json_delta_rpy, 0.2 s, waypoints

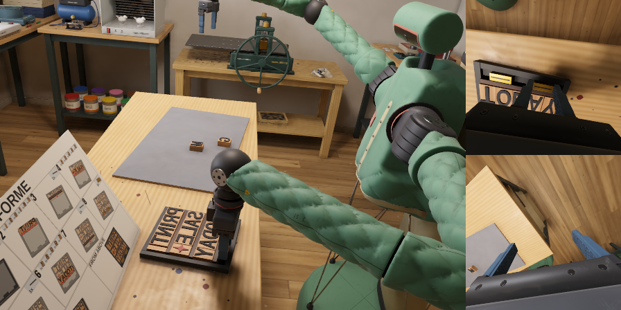R 857 -498 299, 0 0 -100, -22 -98 0, 110. L 544 589 33, 0 0 -100, 0 100 0, 39. Base. Camera 456 1272 652, 11 -87 -48, -98 -17 8

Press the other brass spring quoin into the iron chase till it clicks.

{"right": {"position": {"x": -0.3, "y": -0.5, "z": 0.0}}, "left": {"position": {"x": -0.1, "y": -0.2, "z": -5.4}, "grip": 0.25}}
